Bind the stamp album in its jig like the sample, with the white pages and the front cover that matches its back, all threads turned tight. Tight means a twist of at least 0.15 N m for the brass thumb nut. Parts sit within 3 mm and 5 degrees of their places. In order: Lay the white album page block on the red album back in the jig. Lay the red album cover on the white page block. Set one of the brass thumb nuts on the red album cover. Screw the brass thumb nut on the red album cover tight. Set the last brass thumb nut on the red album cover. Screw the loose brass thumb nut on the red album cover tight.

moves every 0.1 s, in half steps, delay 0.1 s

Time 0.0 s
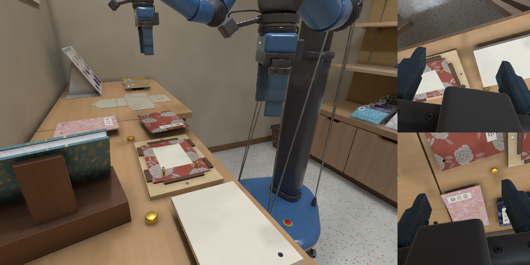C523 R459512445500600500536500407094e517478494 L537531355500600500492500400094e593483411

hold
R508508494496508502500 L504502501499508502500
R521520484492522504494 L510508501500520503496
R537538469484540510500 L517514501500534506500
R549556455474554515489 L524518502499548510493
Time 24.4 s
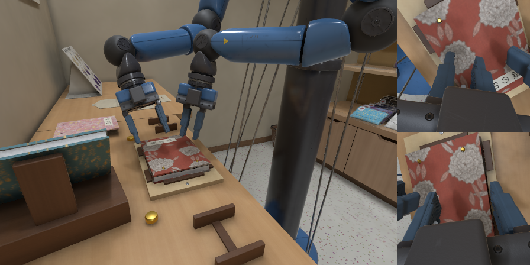C523 R475558376537586465410522462066e509491451 L496560381479596481407486533025e580493357

L488508477497582495497
L488508477495580497500
L486508477494578501496
L486506477493578503500
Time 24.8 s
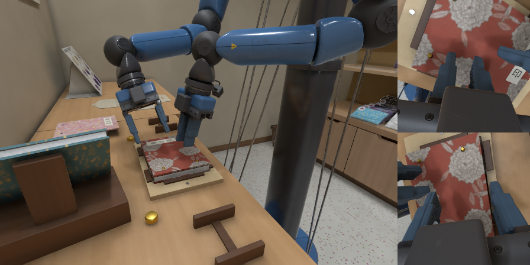C523 R475558376537586465410522462066e509491451 L494562376475597493443491581022e586492364

L488506477493578505500
L488506477493578507500
L488506477492578509500
L490506480492568511496
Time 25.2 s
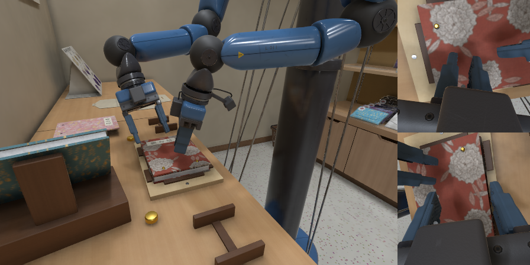C523 R475558376537586465410522462066e509491451 L491564370471596505498494600018e586492373

L493504484494550509500
L496502491495530505500
L499502496498514502500
L500500500
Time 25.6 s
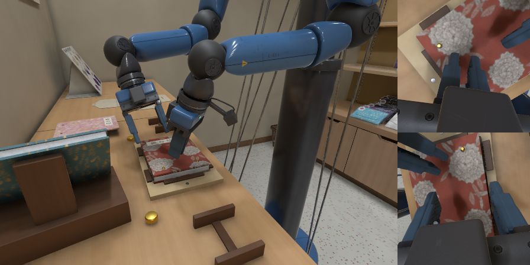C523 R475558376537586465410522462066e509491451 L489565367469594513536499593014e583492378

hold
hold
L500514500
L500526500
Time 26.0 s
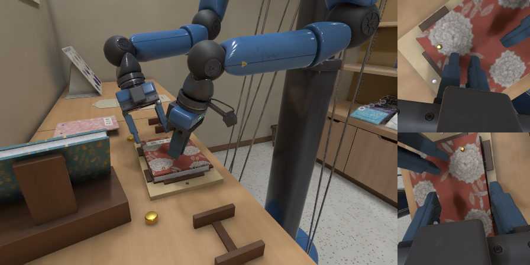C523 R475558376537586465410522462066e509491451 L489565367469594513538499592014e583493379

L500522500
L500514500
L500506498
L501502496
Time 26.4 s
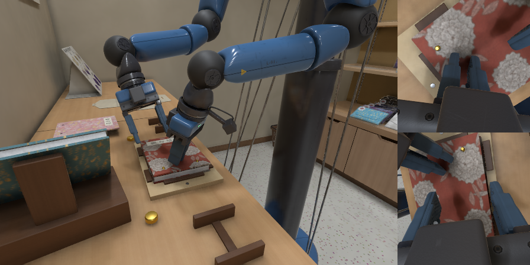C523 R475558376537586465410522462066e509491451 L489569367469594513538499593014e582493378

L501500496
L499496496
L498484498
L500472500
